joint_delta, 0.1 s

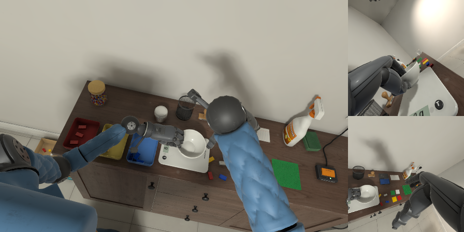R joints 119 7 -89 79 -102 88 -107, 549 35 450, 0 0 -100, 100 0 0, 96, tips 17 -13 122, 29 106 123, 6 107 125, -18 107 121. L joints 13 13 1 92 68 -48 -62, 570 202 82, 50 -33 -80, -58 55 -60, 0, tips 17 -38 122, 24 -53 125, 6 -52 124, -14 -59 120. Torso joints 406. Camera 177 -103 1003, 42 39 -82, 81 -58 14

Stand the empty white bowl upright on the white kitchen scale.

L502493503475533512499500t505467483i498524487m500510495r500505498
